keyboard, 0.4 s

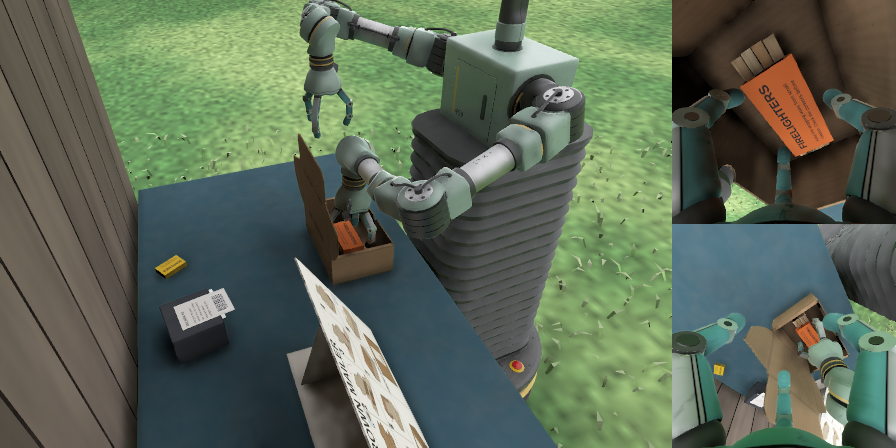R -48 564 1178, 0 100 0, 67 0 -75, 97, tips 0 -56 146, 49 28 146, -49 28 146. L 13 807 1013, -6 100 -4, -95 -7 -31, 99, tips 0 57 147, 50 -29 146, -50 -29 147. Base. Camera 853, -2 61 79, 100 3 0

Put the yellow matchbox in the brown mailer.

L> d7 r66 s7 q3 x1
